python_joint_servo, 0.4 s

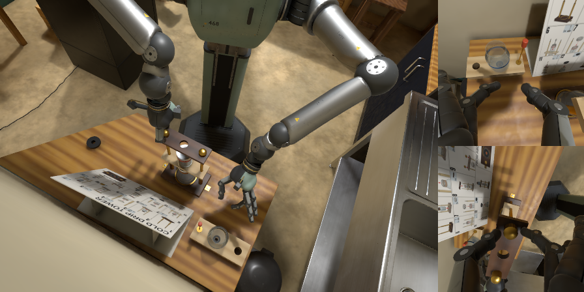R joints 129 27 -127 110 -62 26 -12, 507 -152 328, 0 0 -100, -100 0 0, 33, tips 0 -26 145, 23 102 129, 0 24 146, -23 98 133. L joints 99 32 -129 101 -22 -22 -149, 655 91 175, 57 -31 -76, -49 -87 -1, 35, tips 0 27 144, 23 -102 129, 0 -26 147, -23 -102 129. Torso joints 794. Base. Camera 900 13 1039, -46 2 -89, -13 99 9
right.servo_j([2.254, 0.465, -2.223, 1.916, -1.078, 0.461, -0.203])
right.gripper.move(0.033)
right.move_thumb(0.000, -0.026, 0.145)
right.move_index(0.023, 0.102, 0.129)
right.move_middle(0.000, 0.024, 0.146)
right.move_ring(-0.023, 0.098, 0.133)
left.servo_j([1.732, 0.564, -2.251, 1.765, -0.376, -0.386, -2.608])
left.gripper.move(0.035)
left.move_thumb(0.000, 0.027, 0.144)
left.move_index(0.023, -0.102, 0.129)
left.move_middle(0.000, -0.026, 0.147)
left.move_ring(-0.023, -0.102, 0.129)
torso.move(0.794)
base.move(0.000, 0.000, 0.000)

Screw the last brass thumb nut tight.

right.servo_j([2.249, 0.473, -2.213, 1.918, -1.087, 0.455, -1.054])
right.move_thumb(0.000, -0.027, 0.144)
right.move_ring(-0.023, 0.103, 0.129)
left.gripper.move(0.036)
left.move_thumb(0.000, 0.028, 0.144)
left.move_middle(0.000, -0.026, 0.146)
left.move_ring(-0.023, -0.102, 0.130)
